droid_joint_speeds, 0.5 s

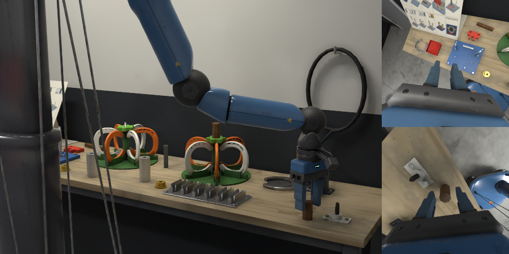R joints 74 17 65 0 -81 -130, 207 -645 45, 0 0 -100, -84 55 0, 50. L joints 35 -11 142 0 -96 143, 372 417 320, 46 32 -83, 4 -94 -34, 28. Torso joints 845. Base. Camera -1178 -846 544, 91 35 -21, 36 -93 -1

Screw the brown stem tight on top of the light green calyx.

[0.00, 0.05, -0.22, 0.00, 0.17, 0.00, 0.47, 0.00, 0.00, 0.00, 0.00, 0.00, 0.00, 0.70, 0.000, 0.000, 0.000, 0.000]
